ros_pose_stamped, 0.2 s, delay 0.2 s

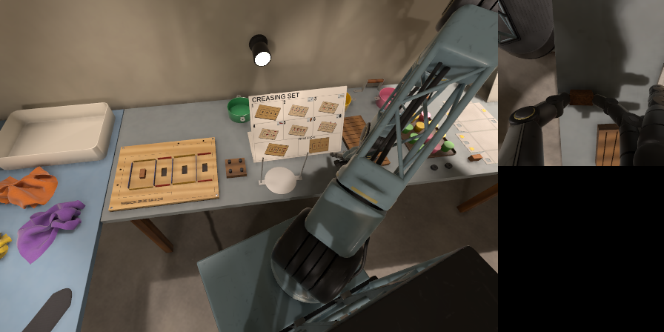R 311 -436 33, 4 -1 -100, 95 -31 4, 38, tips 0 -31 175, 30 119 162, 0 30 177, -30 119 162. Base. Head -25 56. Camera 4 173 923, 50 -23 -83, -42 -91 0
pose: {position: {x: 0.3111, y: -0.4357, z: 0.0326}, orientation: {x: 0.809, y: 0.587, z: 0.011, w: 0.015}}
gripper: {position: 0.0377}
thumb: {thumb_x: 0.0000, thumb_y: -0.0309, thumb_z: 0.1753}
index: {index_x: 0.0303, index_y: 0.1192, index_z: 0.1618}
middle: {middle_x: 0.0000, middle_y: 0.0301, middle_z: 0.1774}
ring: {ring_x: -0.0303, ring_y: 0.1191, ring_z: 0.1618}
base: {forward: 0.0000, left: 0.0000, turn_left: 0.000}
head: {pan: -0.437, tilt: 0.983}

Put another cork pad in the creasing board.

pose: {position: {x: 0.3111, y: -0.4358, z: 0.0657}, orientation: {x: 0.809, y: 0.587, z: 0.011, w: 0.015}}
gripper: {position: 0.0227}
thumb: {thumb_x: 0.0000, thumb_y: -0.0069, thumb_z: 0.1673}
index: {index_x: 0.0303, index_y: 0.1071, index_z: 0.1698}
middle: {middle_x: 0.0000, middle_y: -0.0041, middle_z: 0.1629}
ring: {ring_x: -0.0303, ring_y: 0.1071, ring_z: 0.1697}
